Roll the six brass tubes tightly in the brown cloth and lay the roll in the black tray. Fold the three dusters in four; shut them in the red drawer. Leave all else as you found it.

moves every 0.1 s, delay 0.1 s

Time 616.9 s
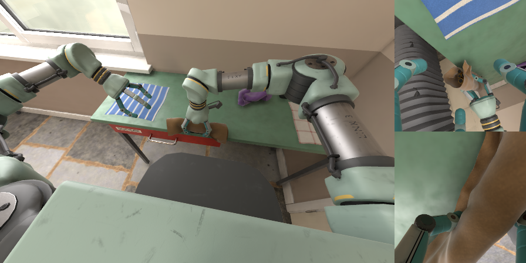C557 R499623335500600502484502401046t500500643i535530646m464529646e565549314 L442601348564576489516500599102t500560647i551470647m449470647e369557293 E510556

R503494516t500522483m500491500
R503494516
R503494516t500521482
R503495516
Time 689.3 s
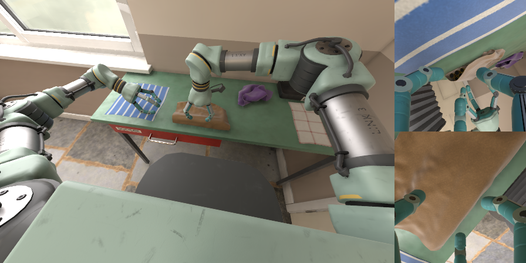C557 R501613344499600502484502401080t500438647i536521647m464521646e564540314 L449616362581557487517500599053t500534647i530483646m470483646e379571303 E510556

R499516487
R500516493
R500511496499500501500
hold
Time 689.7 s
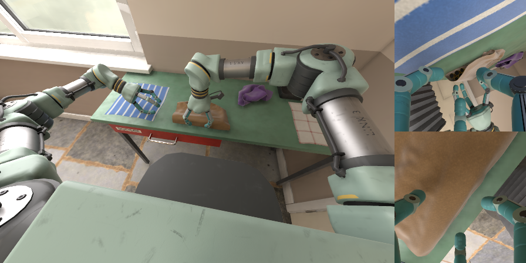C557 R500618340499600499483499401080t500438647i536521647m464521646e565543314 L449616362581557487517500599053t500534647i530483646m470483646e379571303 E510556

hold
hold
hold
R502491500 L503494500501500503500t500497499i498501499m502501499
R504483500501500500500e503493499 L505489502501500507500t500493498i493504498m507504498
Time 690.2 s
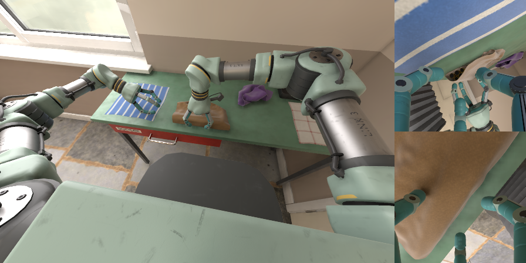C557 R500619340499600498483498401080t500438647i536521647m464521646e565545314 L449616362581558487517500599053t500534647i530483646m470483646e379571303 E510556

R510474501502500501500e512488497 L509482505502500512500t500497500i498501500m502501500
R518471501502500503500 L512478507503500515500t500502501i501500501m499500501
R529474501502500506500 L517477509503500517500t500504501
R539479501502500509500 L521478510503500518500m498499501
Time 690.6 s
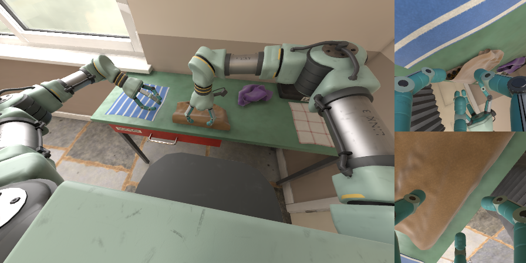C556 R502611341497600500484500401080t500438647i536521647m464521646e567541314 L450610364573567488516499599047t500532647i527484646m472484646e379567305 E510556

R546485502502500512500 L527482510503500519500
R550489502502500513500 L531485511504500519500
R552492502502500514500 L537489511504500519500
R552492501502500514500 L541493512504500519500
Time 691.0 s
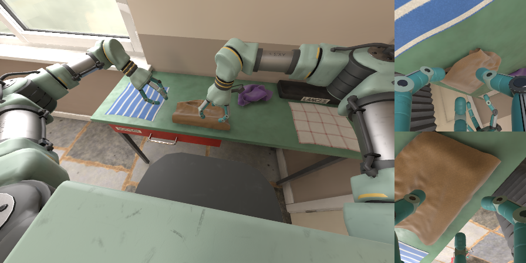C557 R517607342485599502483500401080t500438647i536521647m464521646e585541309 L459606368559581491517499599050t500533647i529484647m471484647e386561312 E510556

R552492501502500514500 L545495511504499519500
R552492501502500513500e538511478 L546497512505499519500e549479532
R552492502503500513500e549514465 L547497512505499519500
R551493501503500513500 L547497512505500519500
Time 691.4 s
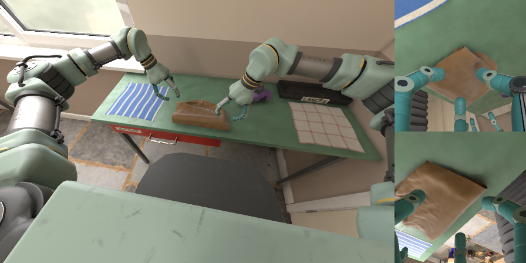C557 R532605342471596504484499401080t500438647i536521647m464521646e604545299 L471606372541591495516499599050t500533647i529484647m471484647e398555321 E510556

R545494500503500512500 L546498511504500519500
R536495500502500510500 L547499511504500518500
R522496500 L546501510504500517500
L545505510504500516500
